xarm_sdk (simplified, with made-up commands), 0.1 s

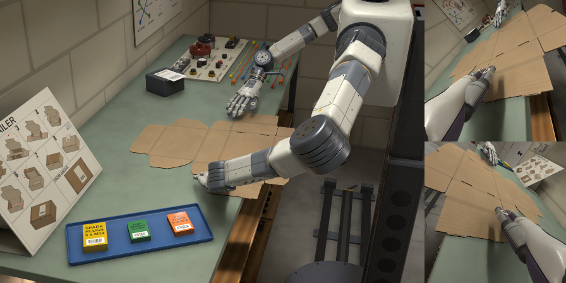R 433 -295 826, -1 16 -99, 36 92 15, 27, tips 55 104 74, 27 143 97, 8 149 106, -18 145 97, -40 123 85. L 404 296 825, 3 -19 -98, -44 88 -19, 28, tips 55 -104 74, 27 -144 97, 8 -150 105, -17 -145 98, -40 -123 85. Base. Camera 100 1541 1704, 22 -85 -47, -97 -26 1
right.set_servo_cartesian([433.2, -294.8, 826.1, 171.5, -3.9, 159.0])
right.set_gripper_position(239)
right.move_thumb(55.1, 104.0, 74.0)
right.move_index(26.7, 143.2, 96.9)
right.move_middle(8.0, 149.0, 106.0)
right.move_ring(-17.8, 144.9, 97.4)
right.move_little(-40.1, 122.6, 85.3)
left.set_servo_cartesian([403.5, 296.3, 825.2, -169.3, -3.3, -153.7])
left.set_gripper_position(248)
left.move_thumb(55.1, -103.8, 74.5)
left.move_index(26.6, -143.7, 96.8)
left.move_middle(7.5, -149.8, 105.4)
left.move_ring(-17.4, -144.9, 97.6)
left.move_little(-40.1, -122.6, 85.3)
base.move(0.0, 0.0, 0.0)

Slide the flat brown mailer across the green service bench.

right.set_servo_cartesian([477.8, -292.4, 839.4, 166.4, -3.1, 160.8])
right.set_gripper_position(244)
right.move_index(26.6, 143.0, 97.1)
right.move_middle(5.0, 152.0, 103.0)
right.move_ring(-17.8, 144.7, 97.5)
right.move_little(-40.2, 122.6, 85.3)
left.set_servo_cartesian([405.8, 279.9, 853.1, -157.6, -0.2, -152.6])
left.set_gripper_position(257)
left.move_thumb(55.1, -103.8, 74.4)
left.move_index(26.5, -144.1, 96.6)
left.move_middle(5.5, -152.8, 102.4)
left.move_ring(-17.3, -144.8, 97.7)
left.move_little(-39.9, -122.3, 85.8)
base.move(0.0, 0.2, 0.0)
